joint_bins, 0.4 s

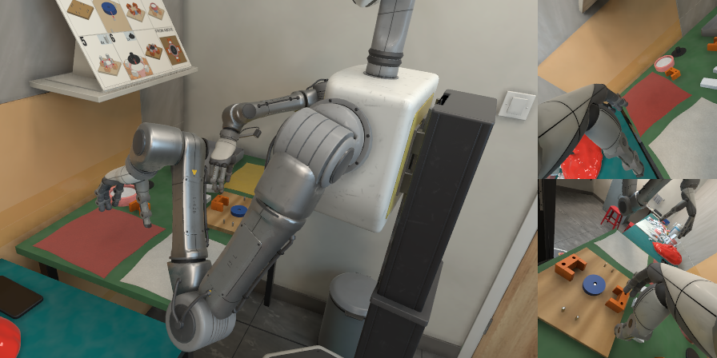R joints 50 58 -63 114 96 -57 -47, 519 -156 85, -1 0 -100, -19 98 1, 61, tips 12 12 134, 25 89 136, 7 89 136, -11 43 71. L joints 14 20 -11 143 13 -115 28, 487 263 197, 0 0 -100, -100 0 0, 104, tips 9 10 133, 25 -112 135, 6 -113 135, -11 -113 131. Torso joints 759. Base. Camera -118 771 696, 40 -79 -46, -86 -50 10

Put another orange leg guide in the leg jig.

143 104 136 66 151 104 89 150 128 128 128 128 128 128 128 128 128 128 128 128 128 128 128 128 128 128 128 255 128 128 128 128 128 128 128 128 128 128 128 128 128 128 128 128
